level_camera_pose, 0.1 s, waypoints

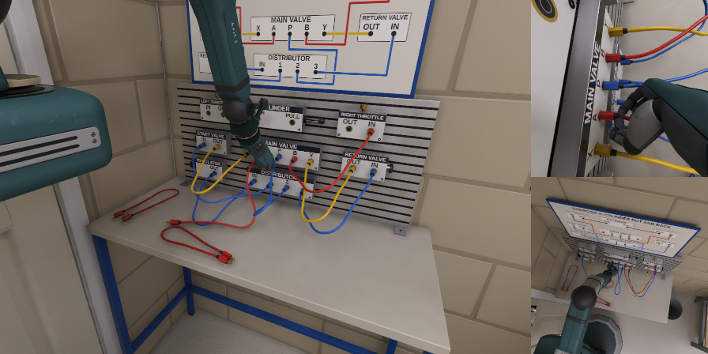R -12 305 841, -13 52 84, 59 72 -36, 0, tips 17 39 105, 20 49 107, 6 45 62. Camera 466, 1 39 92, 100 -2 0
R497576460487552584559572464000t500500500i500500500m500500500

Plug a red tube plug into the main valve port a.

R497576461488552585559572464001t501492502i498514500m500499507
